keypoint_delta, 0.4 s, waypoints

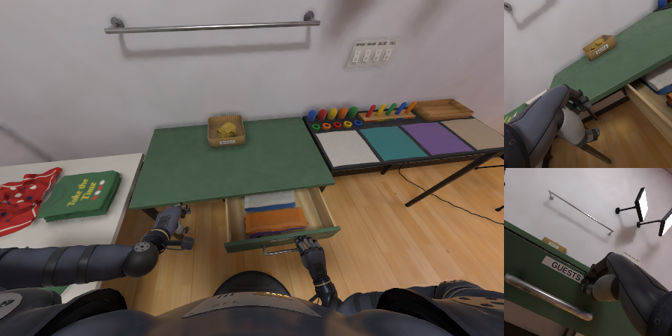R 180 706 181, -29 52 80, -8 -85 52, 0, tips 15 43 124, 21 53 125, 4 49 124, -12 51 122, -28 53 109. L -238 599 227, 11 96 26, 15 24 -96, 42, tips 15 -18 124, 21 -75 125, 4 -75 125, -13 -76 122, -28 -78 109. Base. Head 0 52. Camera 1457, 0 79 62, 100 0 0

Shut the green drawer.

R491500563498501499498501499t500504498i500498499m500499500r500501500l500501500 L500500502499499501501502493t500500500i500499500m500499500r500501499l500500500 B499500501 E501500
